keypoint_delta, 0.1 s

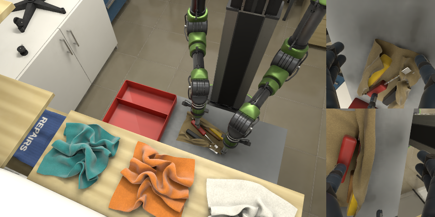R 114 1122 575, 21 95 25, 33 -31 89, 118, tips 0 -68 146, 12 67 147, -12 67 147. L 226 1138 444, 5 92 38, -39 37 -84, 117, tips 0 68 146, 12 -67 147, -12 -67 147. Base. Camera 1183, -7 88 48, 100 8 0

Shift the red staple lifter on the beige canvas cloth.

R499505500499501497502498505t500500500i500500500m500500501 L499504500499501497503498504t500499500i500500500m500500500 B500500500
